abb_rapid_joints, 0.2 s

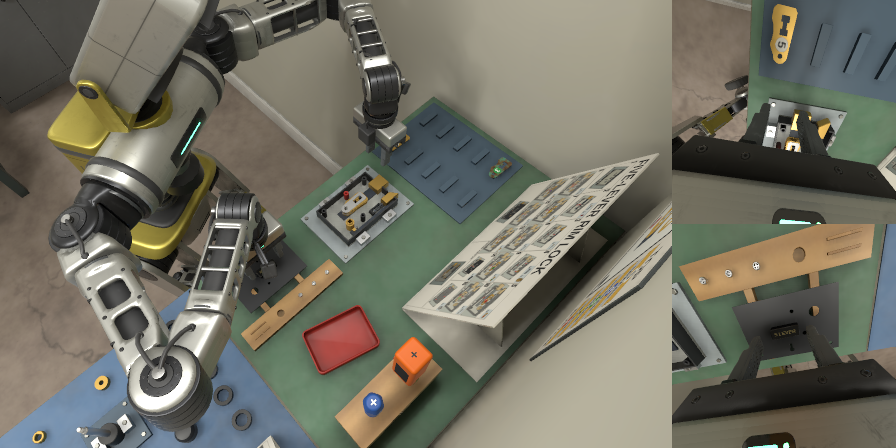R joints 100 37 -103 142 -91 79 -47, 249 -106 51, 0 0 -100, -49 -87 0, 61. L joints 85 53 -85 114 89 -93 119, 399 206 67, -1 0 -100, 85 -53 -1, 38. Torso joints 378. Base. Camera 551 -396 896, -20 43 -88, 95 31 -6
T_ROB_R: MoveAbsJ [99.8,37.1,-103.4,141.7,-91.3,79.2,-46.7], vmax, fine, tool0;
T_ROB_R: g_MoveTo 60.9;
T_ROB_L: MoveAbsJ [85.5,53.0,-84.8,114.1,88.9,-92.9,119.0], vmax, fine, tool0;
T_ROB_L: g_MoveTo 38.1;
Set_torso [377.7];
Set_base [0.0,0.0,0.0];

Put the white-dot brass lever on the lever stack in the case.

T_ROB_R: MoveAbsJ [99.8,37.1,-103.5,141.6,-91.3,79.2,-46.7], vmax, fine, tool0;
T_ROB_L: MoveAbsJ [83.9,60.2,-84.1,110.6,87.7,-91.7,107.4], vmax, fine, tool0;
T_ROB_L: g_MoveTo 39.6;
